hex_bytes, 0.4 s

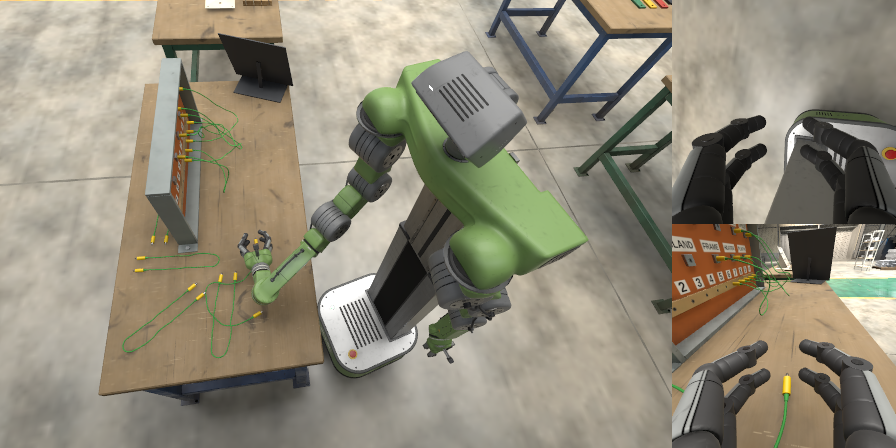R -203 1195 606, -28 31 91, 96 0 29, 34, tips 18 -25 146, 18 25 146, -18 25 146, -18 -25 147. L 559 1541 299, 29 96 0, -88 27 -38, 40, tips 18 28 147, 18 -28 147, -18 -28 147, -18 28 147. Base. Camera 2112, 7 87 49, 100 -8 0

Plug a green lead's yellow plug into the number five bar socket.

78880481A8458017EBCDD8008408008007C78018007C9807800847804800800800800800800AE1800800800800800800800800800800800800800800800
